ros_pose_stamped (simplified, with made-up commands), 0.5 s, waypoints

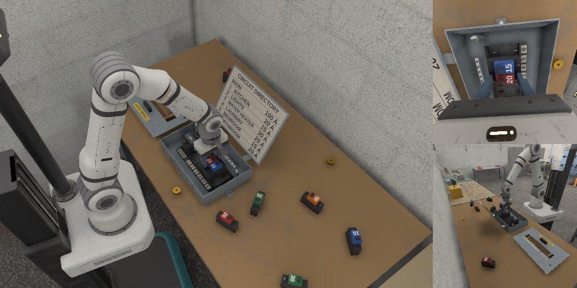R 441 54 933, 0 0 -100, -98 -21 0, 52. Base. Camera 185 -679 2019, 22 57 -79, 93 -38 -2
pose: {position: {x: 0.4411, y: 0.0543, z: 0.9332}, orientation: {x: -0.777, y: 0.629, z: 0.001, w: 0.002}}
gripper: {position: 0.0522}
base: {forward: 0.0000, left: 0.0000, turn_left: 0.000}

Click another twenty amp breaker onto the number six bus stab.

pose: {position: {x: 0.4335, y: 0.0058, z: 1.0068}, orientation: {x: -0.671, y: 0.742, z: 0.000, w: 0.003}}
gripper: {position: 0.0641}
